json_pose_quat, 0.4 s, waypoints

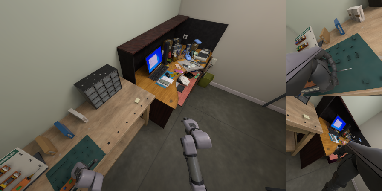R 445 -337 1108, 8 -22 -97, 100 -2 9, 96, tips 15 -12 123, 26 105 124, 5 106 125, -16 106 122, -40 102 103. L 292 406 941, 3 5 -100, -41 -91 -6, 0, tips 15 -38 108, 21 -50 110, 5 -44 65, -12 -42 58, -28 -39 52. Base. Camera 235 -7 1804, 61 -6 -79, -9 -100 0
{"right": {"position": [0.445, -0.337, 1.108], "rotation": [0.110, 0.714, 0.690, -0.047], "gripper": 0.096, "thumb": [0.015, -0.012, 0.123], "index": [0.026, 0.105, 0.124], "middle": [0.005, 0.106, 0.125], "ring": [-0.016, 0.106, 0.122], "little": [-0.040, 0.102, 0.103]}, "left": {"position": [0.292, 0.406, 0.941], "rotation": [0.030, -0.977, 0.209, -0.010], "gripper": 0.000, "thumb": [0.015, -0.038, 0.108], "index": [0.021, -0.050, 0.110], "middle": [0.005, -0.044, 0.065], "ring": [-0.012, -0.042, 0.058], "little": [-0.028, -0.039, 0.052]}, "base": [0.000, 0.000, 0.000]}

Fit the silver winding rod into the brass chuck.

{"left": {"position": [0.288, 0.410, 0.942], "rotation": [0.030, -0.984, 0.175, -0.009], "thumb": [0.016, -0.041, 0.106], "index": [0.021, -0.045, 0.107], "ring": [-0.011, -0.041, 0.058], "little": [-0.027, -0.039, 0.052]}}
